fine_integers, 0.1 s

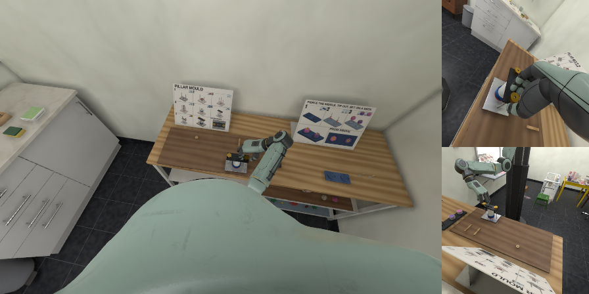R 493 -243 146, 3 3 -100, 51 86 4, 33, tips 19 30 149, 31 82 150, 8 83 150, -13 49 80. Camera 97 -13 979, 51 -10 -86, -19 -98 0
49346,-24313,14577,8245,30120,606,3325,1924,3005,14865,3102,8230,14969,847,8251,14961,-1336,4864,7959

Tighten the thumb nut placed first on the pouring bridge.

49383,-24306,14686,6659,30580,611,3301,1887,3063,14891,3136,8157,14942,849,8259,14957,-1334,4877,7904
